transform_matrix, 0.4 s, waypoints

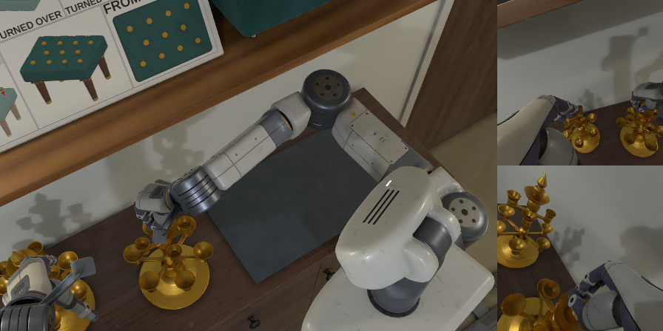R 518 139 293, 1 0 -100, 95 32 1, 0, tips 32 55 113, 22 56 123, 6 59 124, -10 43 56, -22 42 51. L 403 365 519, 0 -35 -94, -100 0 0, 96, tips 15 12 123, 21 -106 124, 4 -106 125, -13 -107 122, -28 -104 102. Base. Camera -28 391 1351, 41 -39 -83, -68 -73 1
right matrix: -0.321 0.947 0.007 0.518 0.947 0.321 -0.001 0.139 -0.003 0.006 -1.000 0.293; gripper: 0.000; thumb: 0.032 0.055 0.113; index: 0.022 0.056 0.123; middle: 0.006 0.059 0.124; ring: -0.010 0.043 0.056; little: -0.022 0.042 0.051
left matrix: 0.005 -1.000 0.001 0.403 -0.938 -0.005 -0.346 0.365 0.346 0.001 -0.938 0.519; gripper: 0.096; thumb: 0.015 0.012 0.123; index: 0.021 -0.106 0.124; middle: 0.004 -0.106 0.125; ring: -0.013 -0.107 0.122; little: -0.028 -0.104 0.102
base: 0.000 0.000 0.000

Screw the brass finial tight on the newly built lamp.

right matrix: -0.311 0.951 0.001 0.514 0.950 0.311 -0.004 0.133 -0.004 -0.001 -1.000 0.296; thumb: 0.020 0.049 0.118; index: 0.022 0.054 0.121; middle: 0.005 0.053 0.121; ring: -0.010 0.043 0.058; little: -0.021 0.041 0.053
left matrix: 0.004 -1.000 0.003 0.400 -0.939 -0.005 -0.343 0.361 0.343 -0.001 -0.939 0.521
